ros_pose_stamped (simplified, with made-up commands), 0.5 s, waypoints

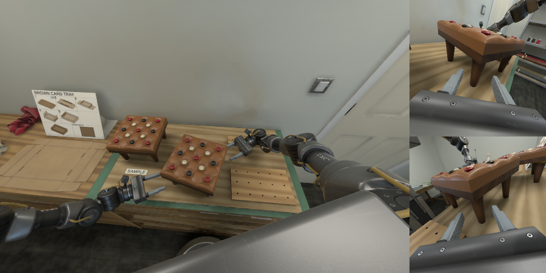R 520 -268 93, -17 97 -18, 98 17 1, 64. L 458 104 92, 17 -97 -17, -99 -17 -1, 64. Base. Head -16 49. Camera 126 -21 742, 63 -18 -75, -27 -96 0
right_pose: {position: {x: 0.5197, y: -0.2679, z: 0.0926}, orientation: {x: -0.490, y: -0.590, z: -0.417, w: 0.488}}
right_gripper: {position: 0.0640}
left_pose: {position: {x: 0.4575, y: 0.1038, z: 0.0925}, orientation: {x: 0.581, y: -0.496, z: 0.497, w: 0.411}}
left_gripper: {position: 0.0641}
base: {forward: 0.0000, left: 0.0000, turn_left: 0.000}
head: {pan: -0.277, tilt: 0.850}

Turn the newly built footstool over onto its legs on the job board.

right_pose: {position: {x: 0.5250, y: -0.3005, z: 0.1843}, orientation: {x: -0.490, y: -0.590, z: -0.417, w: 0.489}}
left_pose: {position: {x: 0.4517, y: 0.1357, z: 0.1843}, orientation: {x: 0.581, y: -0.496, z: 0.496, w: 0.413}}
base: {forward: 0.0001, left: 0.0000, turn_left: 0.000}
